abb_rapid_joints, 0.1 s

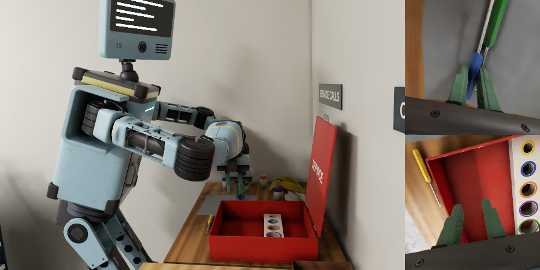R joints 89 32 -78 108 73 -95 -7, 444 -120 913, 1 0 -100, 98 -18 1, 28. L joints 96 29 -106 88 79 -68 -37, 487 149 789, -1 1 -100, -98 18 1, 14. Torso joints 462. Base. Camera 364 -1199 1285, -2 99 -16, 100 1 -6
T_ROB_R: MoveAbsJ [88.9,32.4,-78.3,107.7,73.0,-95.1,-7.1], vmax, fine, tool0;
T_ROB_R: g_MoveTo 28.2;
T_ROB_L: MoveAbsJ [96.3,28.7,-106.5,88.4,78.6,-67.9,-36.8], vmax, fine, tool0;
T_ROB_L: g_MoveTo 14.0;
Set_torso [461.5];
Set_base [0.0,0.0,0.0];

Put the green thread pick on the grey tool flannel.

T_ROB_L: MoveAbsJ [96.0,28.6,-106.5,88.1,78.4,-67.6,-36.9], vmax, fine, tool0;
T_ROB_L: g_MoveTo 9.4;
Set_base [-0.1,0.1,0.0];
